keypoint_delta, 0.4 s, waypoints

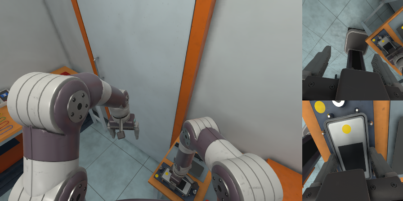R 137 868 280, 0 100 0, 59 0 81, 74. L -115 573 372, 0 100 0, 100 0 -5, 94. Base. Camera 899, 0 69 72, 100 0 0

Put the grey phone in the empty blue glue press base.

R500507499505500507495500493 L500500500 B500500500
